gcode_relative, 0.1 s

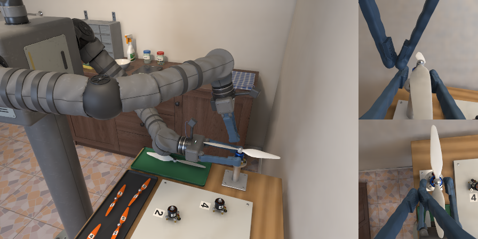R 707 36 149, 30 0 -95, 0 -100 0, 0. L 723 -8 110, 100 -9 2, -9 -100 0, 42. Camera 683 -633 608, -20 83 -52, 97 24 0

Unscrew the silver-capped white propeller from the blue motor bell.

T1 G91 G1 X0.0 Y0.0 Z0.0 A0.0 B0.0 C0.0 S0.1
T2 G91 G1 X0.0 Y0.0 Z0.0 A0.0 B0.0 C0.0 S1.6
